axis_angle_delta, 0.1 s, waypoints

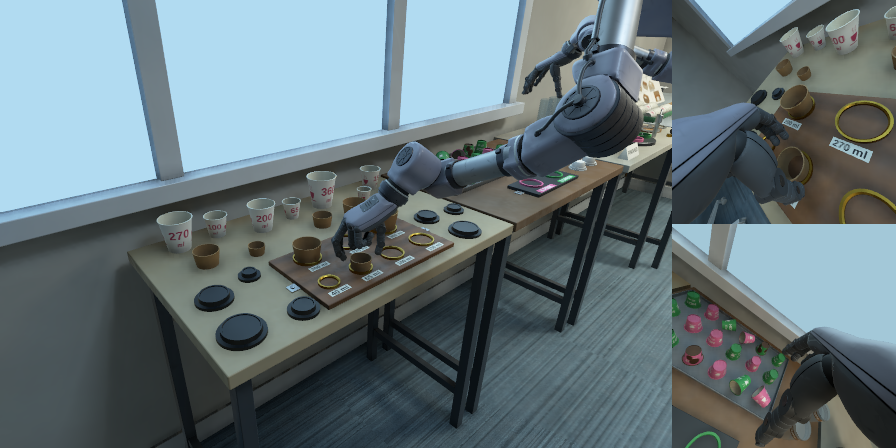R 403 -362 279, 0 0 -100, 100 0 0, 96, tips 15 -12 123, 26 105 124, 5 106 125, -16 106 122, -40 102 103. L 286 584 54, 0 0 -100, -50 -87 0, 64, tips 15 -8 124, 24 -86 125, 5 -87 125, -11 -40 66, -27 -37 59. Base. Camera -306 1145 514, 69 -58 -44, -64 -77 0

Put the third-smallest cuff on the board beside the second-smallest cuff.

right position: 0.0 0.1 -0.1; rotation: -0.03 -0.88 0.47 0.3
left position: 5.0 -1.7 2.6; rotation: -0.39 0.89 -0.25 0.3; gripper: 7.3; thumb: 0.0 0.6 0.0; index: 0.1 -0.5 0.0; middle: 0.0 -0.5 0.0; ring: 0.0 0.0 0.0; little: 0.0 0.0 -0.1
base: 0.0 0.0 0.0
